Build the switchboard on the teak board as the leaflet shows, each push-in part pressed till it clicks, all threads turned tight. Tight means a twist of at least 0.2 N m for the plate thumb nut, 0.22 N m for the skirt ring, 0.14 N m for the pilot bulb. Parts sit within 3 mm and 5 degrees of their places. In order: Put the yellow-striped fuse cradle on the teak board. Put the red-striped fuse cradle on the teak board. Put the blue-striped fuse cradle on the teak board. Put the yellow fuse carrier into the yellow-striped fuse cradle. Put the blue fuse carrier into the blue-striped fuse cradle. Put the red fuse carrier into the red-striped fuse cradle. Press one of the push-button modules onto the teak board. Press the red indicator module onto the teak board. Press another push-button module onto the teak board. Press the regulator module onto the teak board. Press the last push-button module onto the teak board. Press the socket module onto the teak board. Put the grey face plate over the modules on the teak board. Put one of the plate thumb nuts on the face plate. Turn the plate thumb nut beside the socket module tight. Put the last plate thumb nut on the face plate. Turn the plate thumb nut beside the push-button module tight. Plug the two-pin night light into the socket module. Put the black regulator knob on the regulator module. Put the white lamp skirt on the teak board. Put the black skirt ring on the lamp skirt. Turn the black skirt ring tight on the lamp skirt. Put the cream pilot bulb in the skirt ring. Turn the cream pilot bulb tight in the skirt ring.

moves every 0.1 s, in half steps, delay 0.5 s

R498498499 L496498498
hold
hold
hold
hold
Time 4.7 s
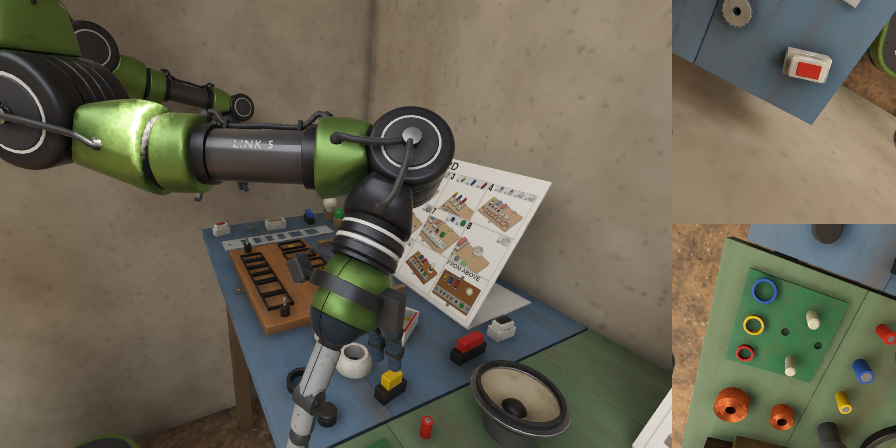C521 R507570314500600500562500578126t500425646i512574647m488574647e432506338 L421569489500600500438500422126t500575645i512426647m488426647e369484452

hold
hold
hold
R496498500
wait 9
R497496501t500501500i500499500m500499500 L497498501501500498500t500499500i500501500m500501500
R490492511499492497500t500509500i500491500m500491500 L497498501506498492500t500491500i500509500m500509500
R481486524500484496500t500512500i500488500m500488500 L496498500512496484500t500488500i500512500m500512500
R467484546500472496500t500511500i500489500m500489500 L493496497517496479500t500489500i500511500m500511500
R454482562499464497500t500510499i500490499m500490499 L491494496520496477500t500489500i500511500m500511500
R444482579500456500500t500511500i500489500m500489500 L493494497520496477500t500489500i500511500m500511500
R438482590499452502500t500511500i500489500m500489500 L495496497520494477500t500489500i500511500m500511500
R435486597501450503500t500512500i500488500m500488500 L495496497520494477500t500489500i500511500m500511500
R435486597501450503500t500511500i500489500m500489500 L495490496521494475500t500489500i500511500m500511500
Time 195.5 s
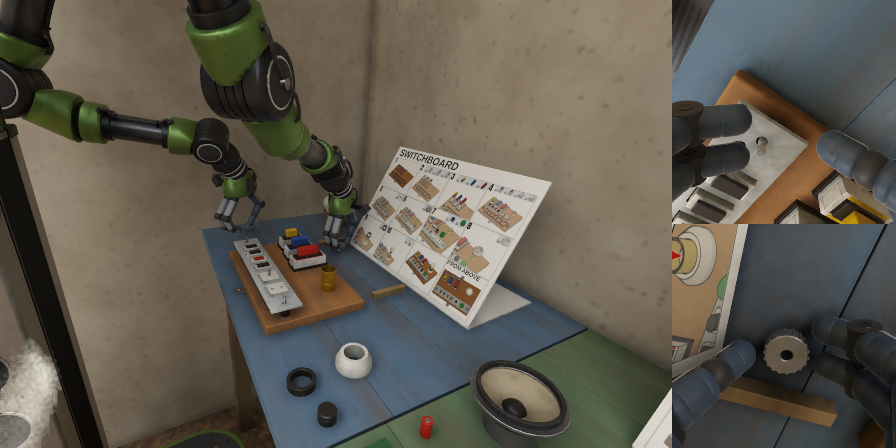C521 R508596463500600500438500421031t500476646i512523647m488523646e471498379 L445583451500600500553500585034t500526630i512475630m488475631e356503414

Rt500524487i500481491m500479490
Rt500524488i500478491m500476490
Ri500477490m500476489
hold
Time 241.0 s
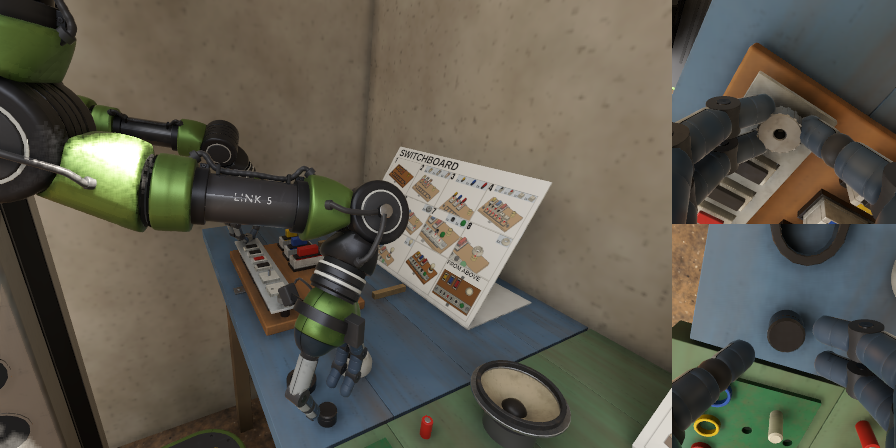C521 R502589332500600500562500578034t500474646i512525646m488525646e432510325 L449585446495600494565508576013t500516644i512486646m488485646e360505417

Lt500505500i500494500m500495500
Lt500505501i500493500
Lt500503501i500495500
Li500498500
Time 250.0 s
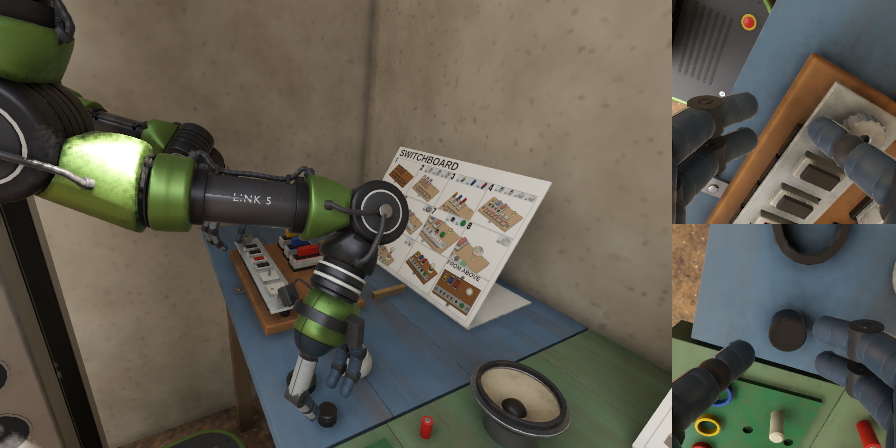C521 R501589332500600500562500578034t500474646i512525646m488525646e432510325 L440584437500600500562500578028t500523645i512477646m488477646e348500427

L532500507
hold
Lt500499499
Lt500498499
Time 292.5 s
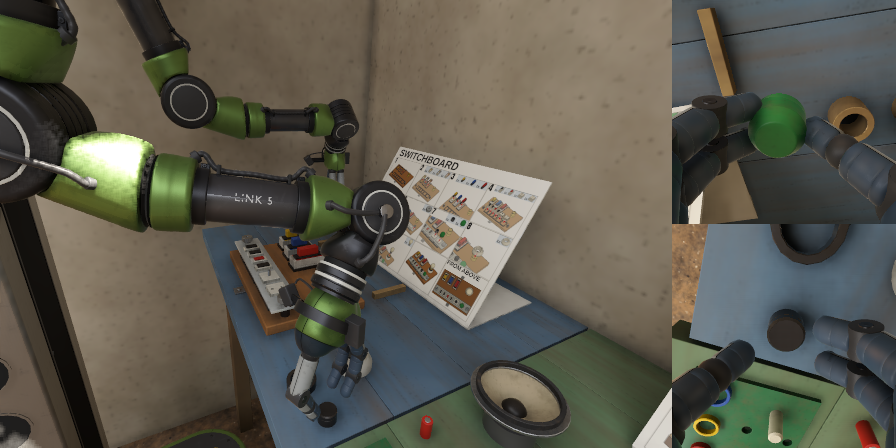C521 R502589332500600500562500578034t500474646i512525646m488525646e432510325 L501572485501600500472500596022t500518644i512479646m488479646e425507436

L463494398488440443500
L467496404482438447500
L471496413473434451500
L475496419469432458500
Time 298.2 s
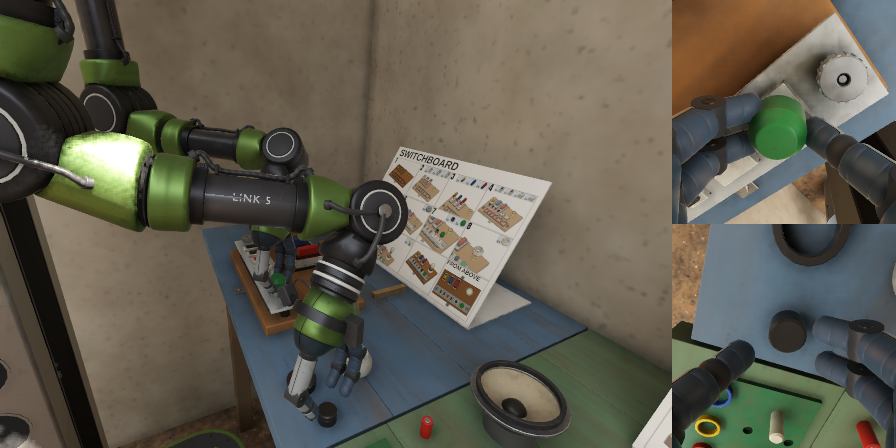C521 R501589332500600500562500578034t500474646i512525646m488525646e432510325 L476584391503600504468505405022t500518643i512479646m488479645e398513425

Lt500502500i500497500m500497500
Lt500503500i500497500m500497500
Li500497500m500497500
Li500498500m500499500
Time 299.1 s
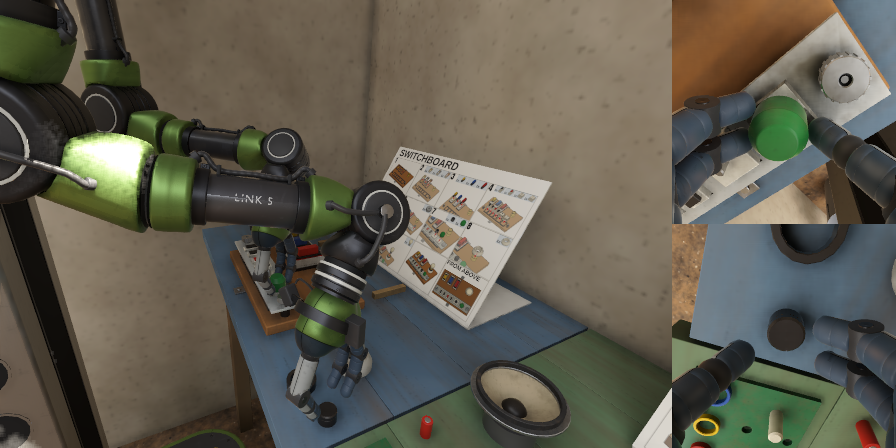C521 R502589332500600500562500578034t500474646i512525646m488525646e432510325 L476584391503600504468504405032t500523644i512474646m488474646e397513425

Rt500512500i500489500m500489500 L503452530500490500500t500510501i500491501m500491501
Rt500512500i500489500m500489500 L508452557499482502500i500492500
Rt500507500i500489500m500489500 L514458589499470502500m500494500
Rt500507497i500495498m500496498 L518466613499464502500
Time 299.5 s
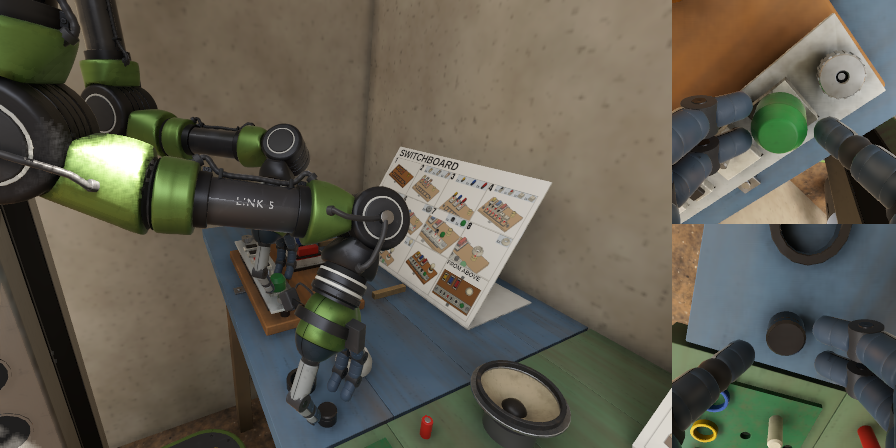C521 R502592332500600500562500578034t500474646i512525646m488525646e433510325 L476581391503600504468504405036t500527645i512473646m488474646e397513425

Rt500518490i500487494m500488494 L520476632500458500500
R498502499t500524487i500483492m500485492 L521482639500454500500
Rt500518491i500485494m500487495 L521488644500454500500
Rt500518492i500482493m500484494 L521490644500454500500
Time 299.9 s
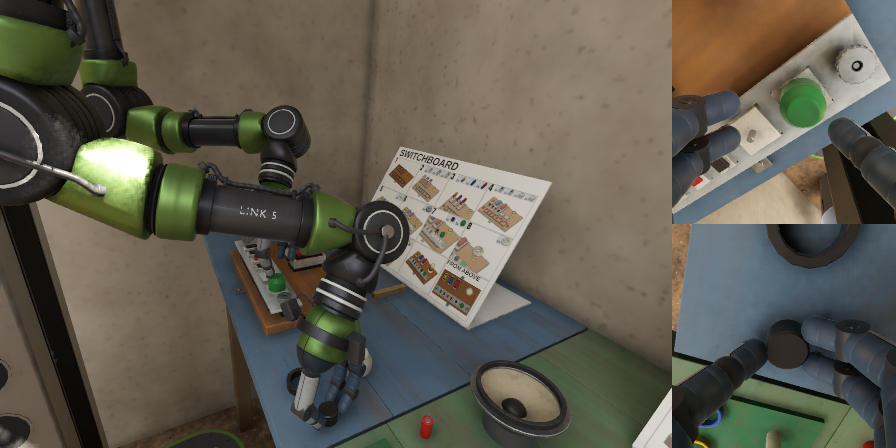C521 R502595332500600500562500578019t500482646i512518647m488517647e434510326 L477574396502600503474504404053t500536646i512466647m488466647e395513425

L523492645502454501500
L523492645502452501500
L523492645502452501500
L523492645500452500500
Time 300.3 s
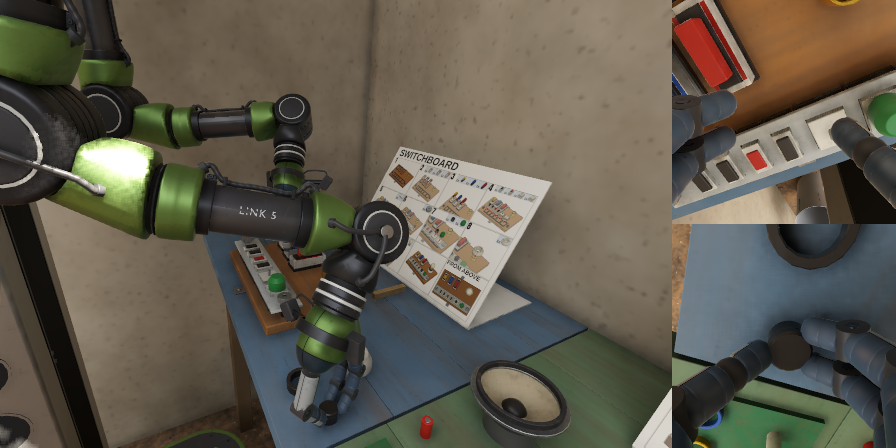C521 R502595332500600500562500578015t500485644i512518647m488517646e434510326 L481570416501600502496503400055t500537646i512465646m488464647e395513425

L523494645501454498500
L523494645501454498500
L523492645503454499500
L523492645502454501500
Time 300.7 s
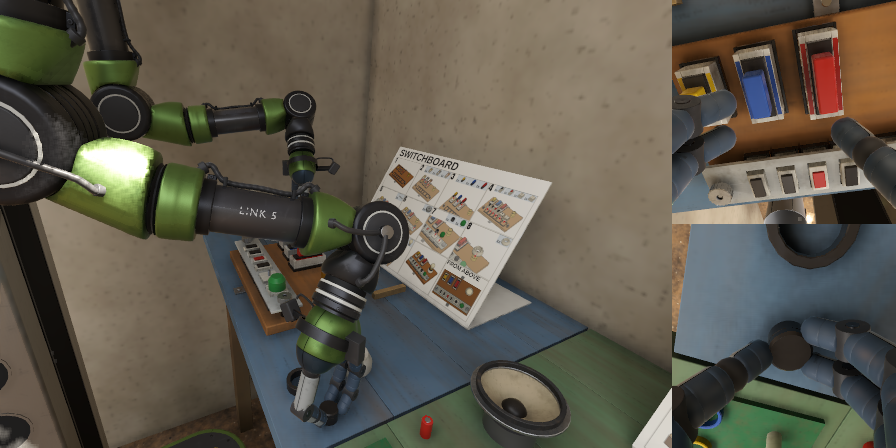C521 R502595332500600500562500578015t500485644i512518646m488517646e434510326 L485568440500600502522502402055t500537646i512465646m488464647e399513426

L523492645500452500500
L521492644500452500500
L522494642501452498500
L522496642501454498500
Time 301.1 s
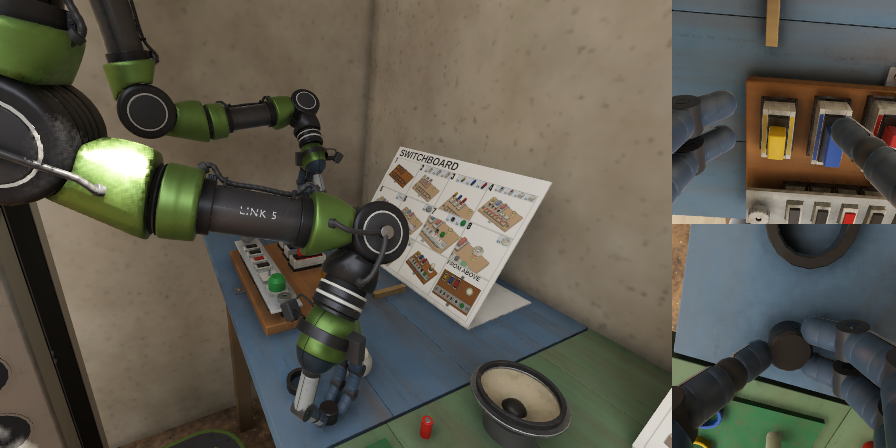C521 R502595332500600500562500578015t500485644i512518646m488517646e434510326 L489568463500600501546501411055t500537646i512465646m488464647e406512431

L522500642501454498500
R498500499t500517493i500481492 L521506639501456498500
L519516629501458498500
L516528613503464499500
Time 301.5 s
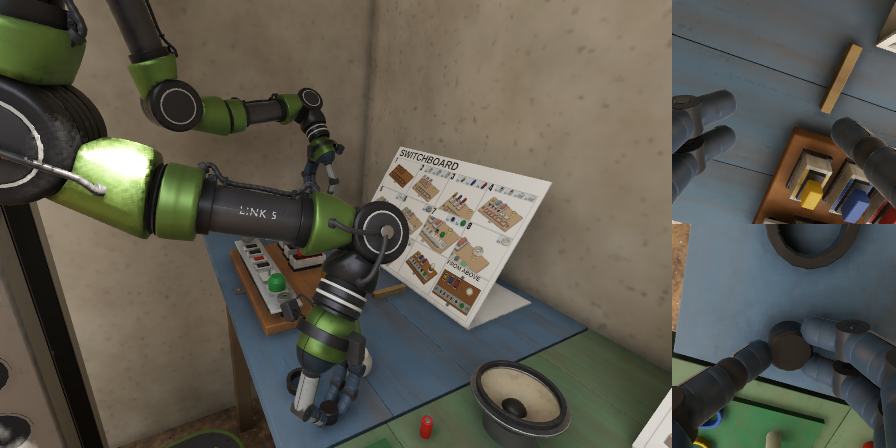C521 R502595332500600500562500578015t500485644i512518646m488517646e434510326 L493567486499600500568501427055t500537646i512465646m488464647e415510441

L512536581502472501500
L508536553503482499500
L504526524
hold
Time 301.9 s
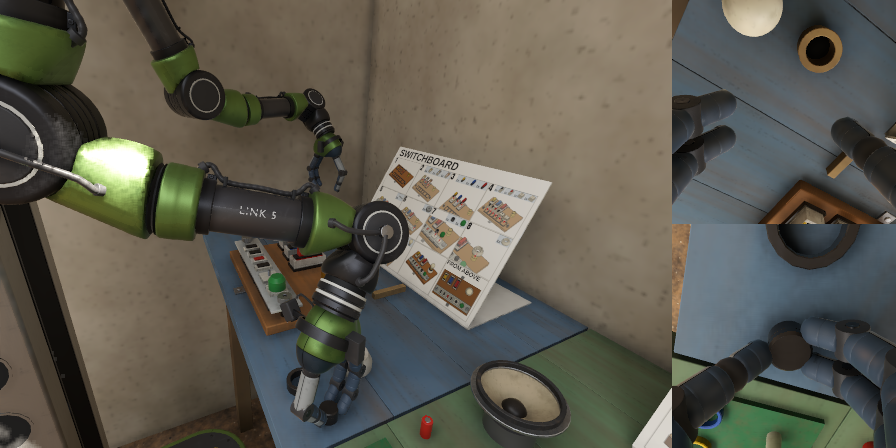C521 R502595332500600500562500578015t500485644i512518646m488517646e434510326 L497567509500600500584500446055t500537646i512465646m488464647e423504453

hold
hold
L499498497500500500500
hold
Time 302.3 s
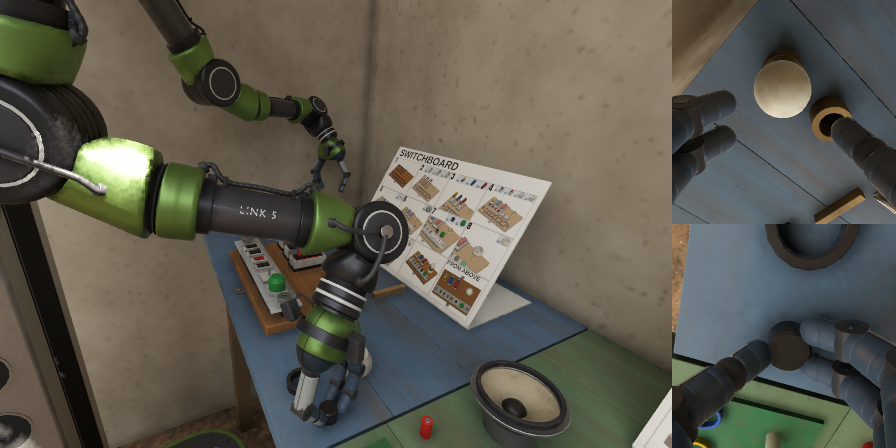C521 R502595332500600500562500578016t500484644i512518646m488516646e434510326 L499573522500600500591500460055t500537646i512465646m488464647e429498464

R498492499503498499500
R498478499503496495500 L498498499
R500464509504490491500
R505454522504482487500
R510454543507470486500
R518460564507460486500
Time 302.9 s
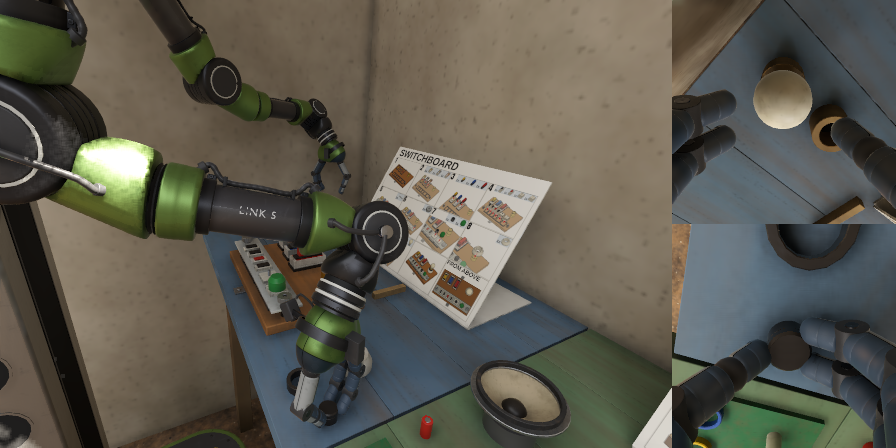C521 R502595332500600500562500578016t500484644i512518646m488516646e434510326 L499574523500600500592500460055t500537646i512465646m488464647e429497465

R521468579505454489500
R523476589504450491500
R523480594504450495500t500520491i500479491m500482492
R521482595504448497500t500523489i500477489m500480491
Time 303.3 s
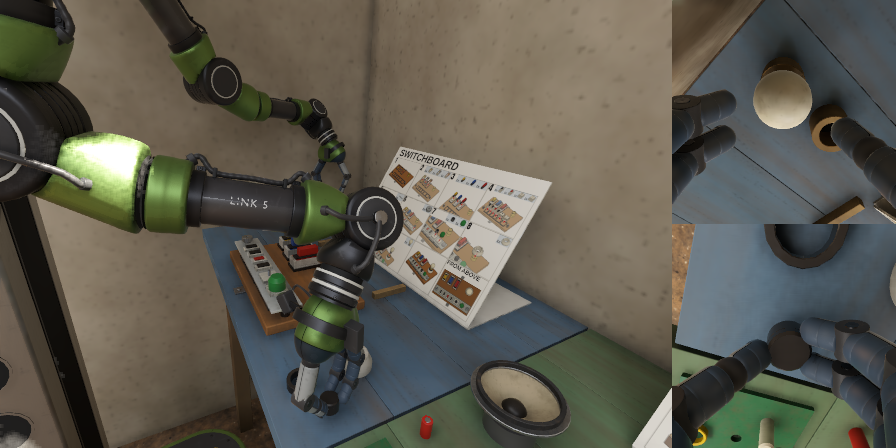C521 R502591333504600502559496581016t500484644i512518646m488516646e431510324 L499574523500600500592500460055t500537646i512465646m488464647e429497465

R517480593503448499500t500526487i500475488m500478490
R511480592500448500500t500523489i500477489m500480491
R505480591500448500500t500518493i500482492m500484494
R497480589497448501500t500517493m500485494
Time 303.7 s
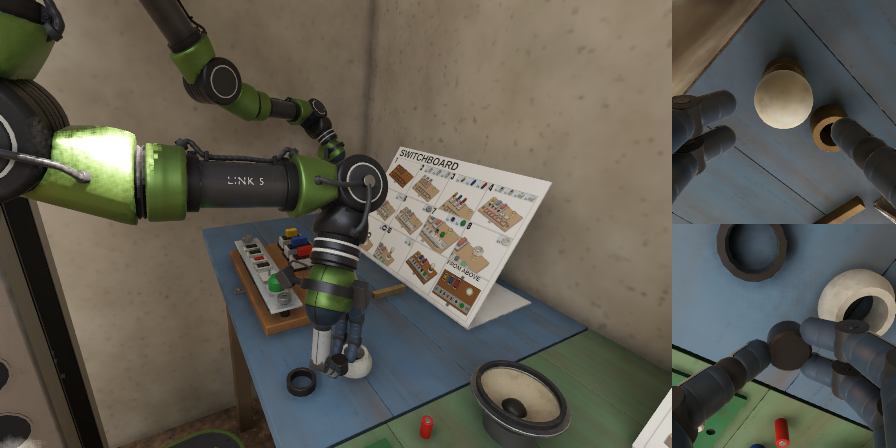C521 R506585345510599506538491592016t500484644i512518646m488516646e432509319 L499574523500600500592500460055t500537646i512465646m488464647e429497465

R488480588496448503500i500482493
R479480585496448503500
R468480580498448504500
R458480577498450504500
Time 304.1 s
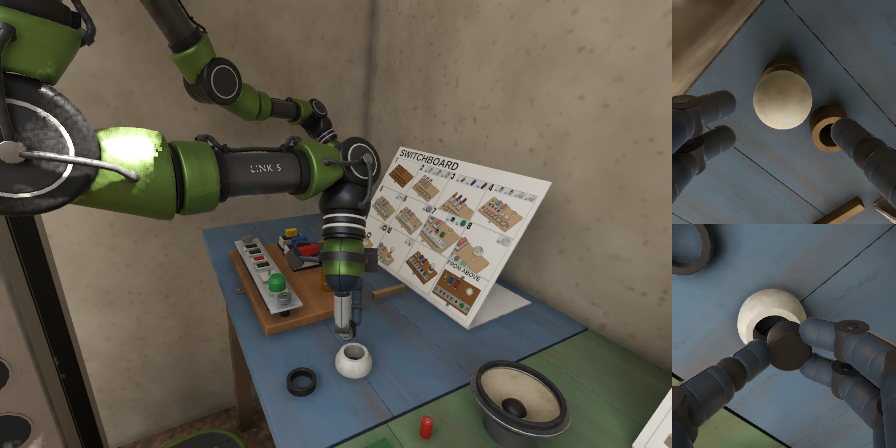C521 R509582360509599509510490599015t500485644i512517646m488516646e439511319 L499574523500600500592500460055t500537646i512465646m488464647e429497465

R446480569498450504500
R435480564499448502500
R423480558499448502500
R412480553501448503500t500521491i500480492m500483493
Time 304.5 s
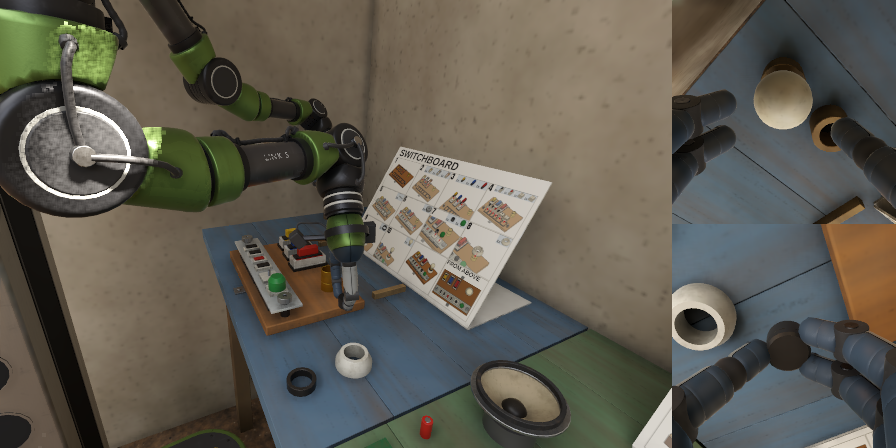C521 R508579375505599509481492598016t500484645i512517646m488516646e446512321 L499574523500600500592500460055t500537646i512465646m488464647e429497465

R406482548501448503500t500524489i500478490m500481492
R402482546501448503500t500526487i500476489m500478491
R403490544499450502500
R407502544496456505500
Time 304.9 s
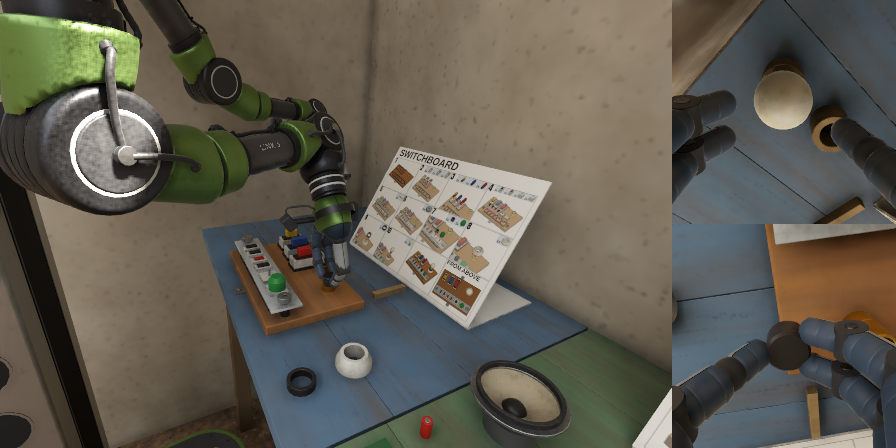C521 R500576387501600508455493589016t500484645i512517646m488516646e449512323 L499574523500600500592500460055t500537646i512465646m488464647e429497465

R423518536496466505500m500479490
R448532524496478505500
R472534511
Rt500521491i500480491m500483493 L499498497
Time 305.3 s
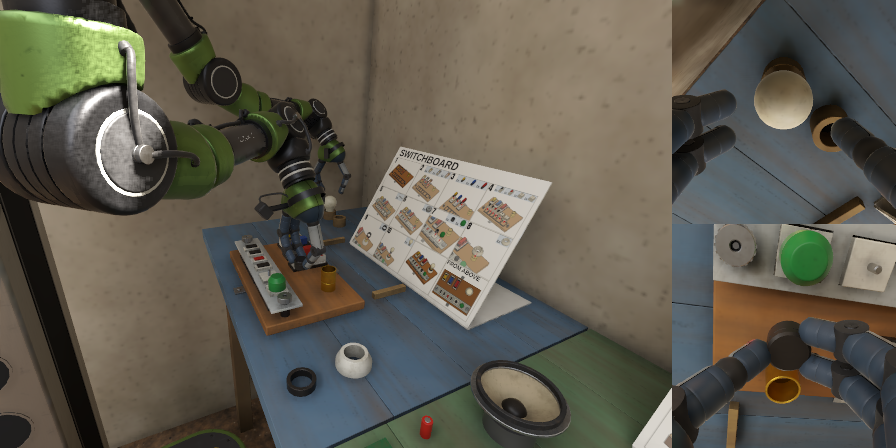C521 R486573396498600508431493572015t500484644i512517646m488516646e451512321 L499574523500600500592500460055t500537646i512465646m488464647e429497465

Rt500518493i500482493m500485494
R499502497500500500500
hold
hold
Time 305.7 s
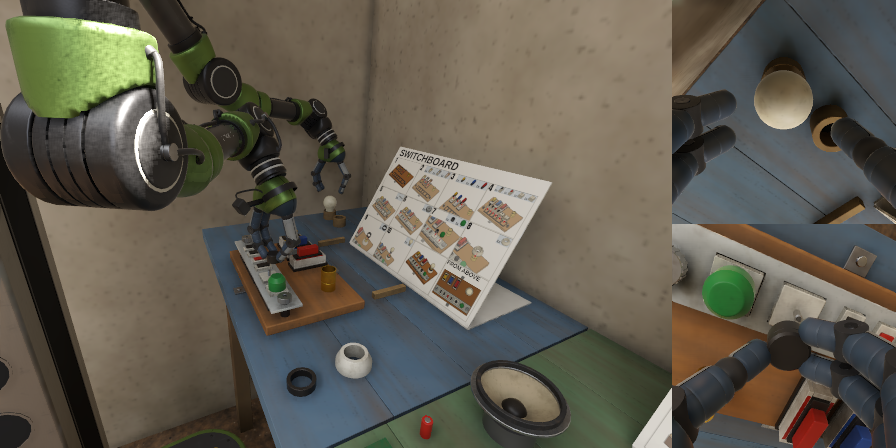C521 R473575402496600505417494556015t500484644i512517646m488515646e453512323 L499574523500600500592500460055t500537646i512465646m488464647e429497465

hold
R497500496
R497500496498500499500
R495504496 L499498497
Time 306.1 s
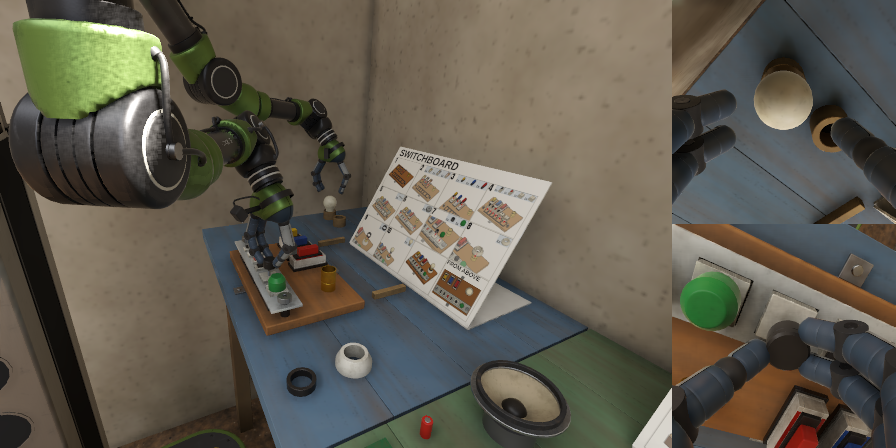C521 R472578403495600504416493555015t500483645i512517646m488515646e454512324 L499574523500600500592500460055t500537646i512465646m488464647e429497465

R497506496
R499510497
R499512497
R499512497
R498514499
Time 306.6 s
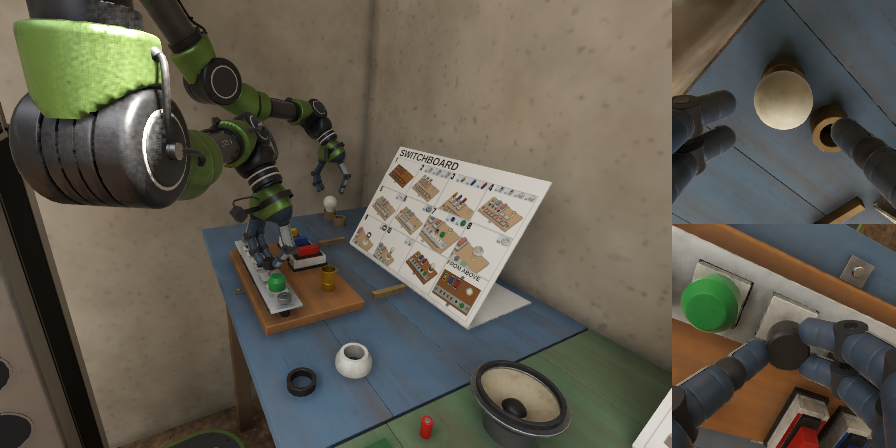C521 R471578403495600503416494555016t500483645i512517646m488515646e454512324 L499574523500600500592500460055t500537646i512465646m488464647e429497465

R499514497
R499516497t500519492m500486494
R499514497
R499512497
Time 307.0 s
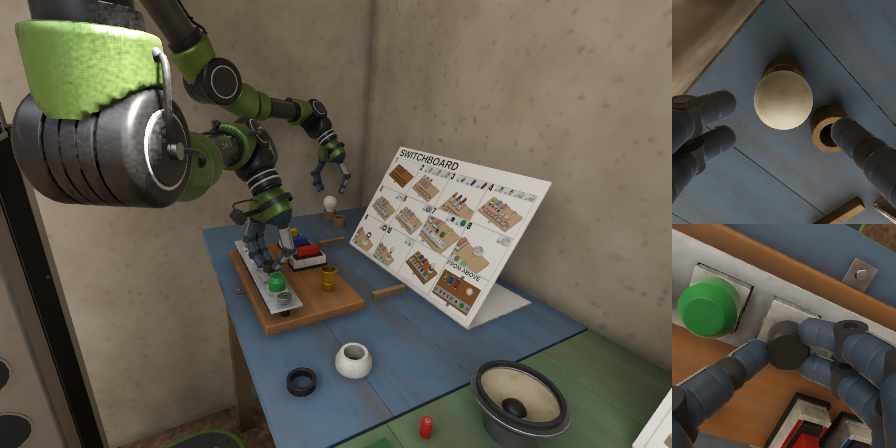C521 R471580402495600503416494555016t500483645i512517646m488515646e454512325 L499574523500600500592500460055t500537646i512465646m488464647e429497465

R499512497
R500516496t500521490i500480491m500483493
R500520496t500524488i500478490m500481492
R500522496t500526487i500476489m500479491
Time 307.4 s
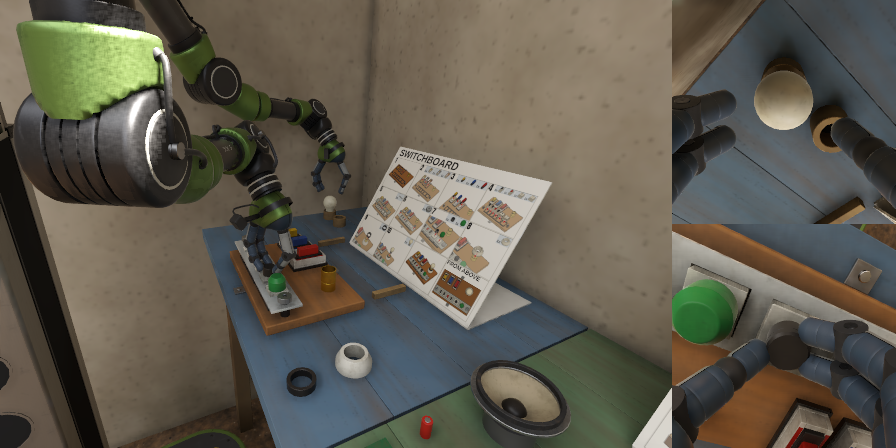C521 R471582403495600503416494555016t500484645i512517646m488515646e454513325 L499574523500600500592500460055t500537646i512465646m488464647e429497465

hold
Rt500527485i500478491
hold
hold
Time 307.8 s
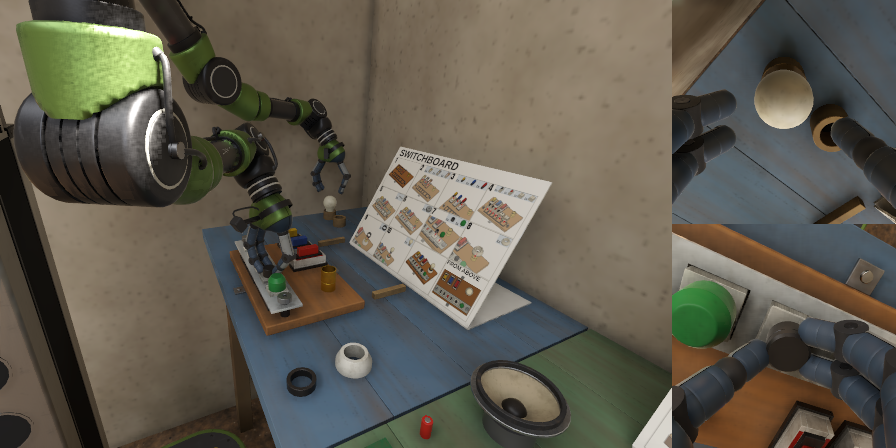C521 R471583403495600503416494555015t500484644i512517645m488515645e454512325 L499574523500600500592500460055t500537646i512465646m488464647e429497465

R497508496
R497500496t500520491i500482494m500483494
Rt500507498i500494498m500494498
R497500496t500499500i500500499m500501500
Rt500498500i500502500m500502500
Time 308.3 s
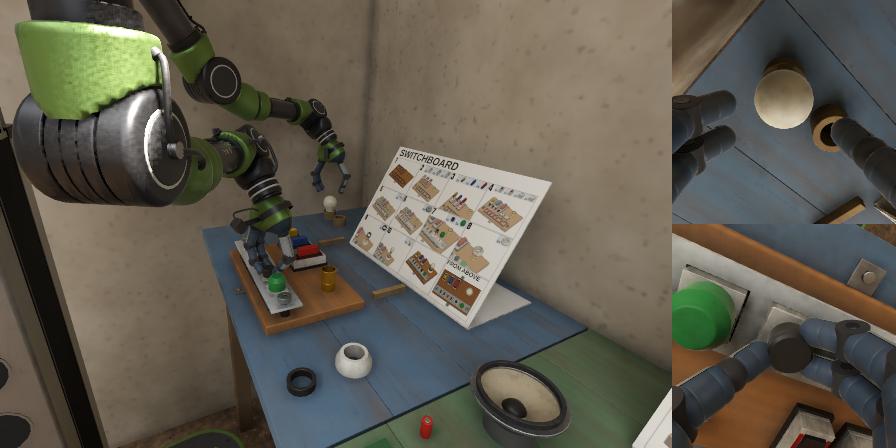C521 R471584403495600503416494555014t500485643i512517645m488516645e454512326 L499574523500600500592500460055t500537646i512465646m488464647e429497465

Rt500497500i500502500m500502500
Ri500502500m500502500
hold
hold
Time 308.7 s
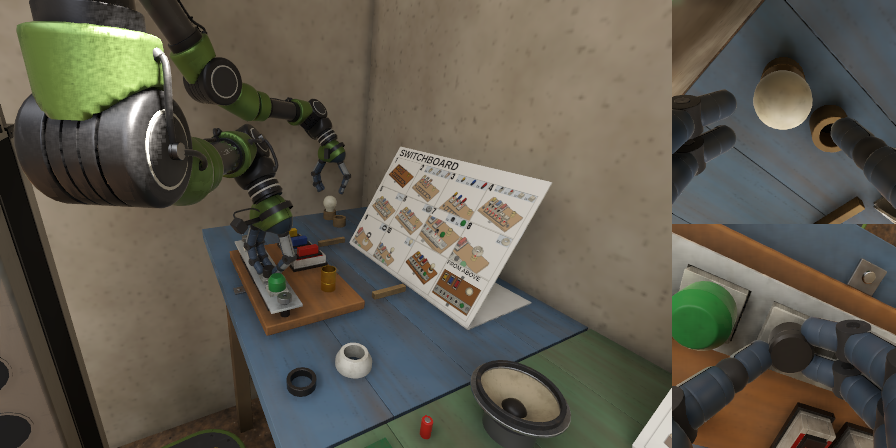C521 R471583403495600503416494555015t500485643i512518646m488517646e454513325 L499574523500600500592500460055t500537646i512465646m488464647e429497465

R499498497i500499500
R499486497
R499472497
R503456495
R511446487t500496500i500503500m500504500
